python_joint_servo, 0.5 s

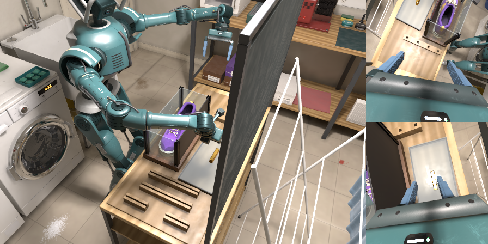R joints 86 39 -91 57 -61 71 -66, 616 -228 156, 11 52 -85, 98 -21 0, 50. L joints 88 41 -65 76 -72 95 -51, 539 176 305, -1 -50 -86, -100 0 1, 110. Torso joints 440. Base. Camera 705 -1061 1028, -18 70 -69, 96 27 2
right.servo_j([1.504, 0.680, -1.593, 0.990, -1.073, 1.234, -1.151])
right.gripper.move(0.050)
left.servo_j([1.533, 0.709, -1.138, 1.322, -1.264, 1.652, -0.882])
left.gripper.move(0.110)
torso.move(0.440)
base.move(0.000, 0.000, 0.000)

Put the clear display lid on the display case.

right.servo_j([1.400, 0.576, -1.583, 0.792, -1.074, 1.193, -1.270])
